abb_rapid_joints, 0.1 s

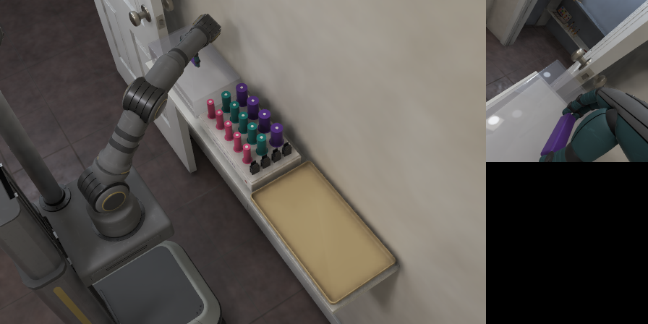R joints -3 36 30 73 18 58 -70, 491 295 98, 0 0 -100, 2 100 0, 57, tips 13 3 105, 18 73 106, 3 73 105. Torso joints 478. Base. Camera -10 -832 1347, 28 48 -83, 83 -56 -4
MoveAbsJ [-3.4,36.2,30.1,72.9,18.0,57.9,-70.4], vmax, fine, tool0;
g_MoveTo 57.5;
Set_thumb [12.9,3.0,104.9];
Set_index [17.9,72.9,105.7];
Set_middle [3.1,73.2,105.2];
Set_torso [477.7];
Set_base [0.0,0.0,0.0];

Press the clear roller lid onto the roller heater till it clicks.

g_MoveTo 39.7;
Set_thumb [13.8,25.2,102.9];
Set_index [17.5,57.8,104.3];
Set_middle [3.1,63.5,104.0];
Set_base [0.1,-0.2,0.0];
